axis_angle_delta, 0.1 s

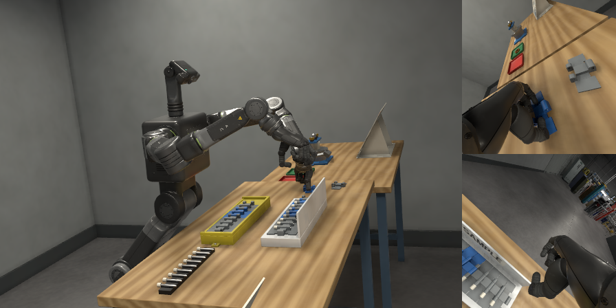R 602 -401 231, 0 0 -100, 99 17 0, 21, tips 17 22 106, 17 73 107, 6 44 74, -10 40 66, -22 39 60. L 491 186 1, -1 0 -100, 20 -98 0, 19, tips 17 -23 106, 17 -70 108, 6 -44 74, -10 -40 66, -21 -39 60. Base. Camera 991 -1916 580, -36 91 -18, 93 35 -11

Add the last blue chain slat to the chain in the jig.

right position: 0.0 0.0 0.0; gripper: 2.2; thumb: 0.0 0.0 0.0; index: 0.0 0.0 0.0; middle: 0.0 0.1 0.0; ring: 0.0 0.0 0.1; little: 0.0 0.0 0.0
left position: 0.0 0.0 -0.2; rotation: -0.30 -0.89 -0.35 0.2; gripper: 1.4; thumb: 0.1 -0.3 0.0; index: 0.0 0.5 0.0; middle: 0.0 0.0 -0.1; ring: 0.0 0.0 0.0; little: 0.0 0.0 0.0
base: 0.0 0.0 0.0
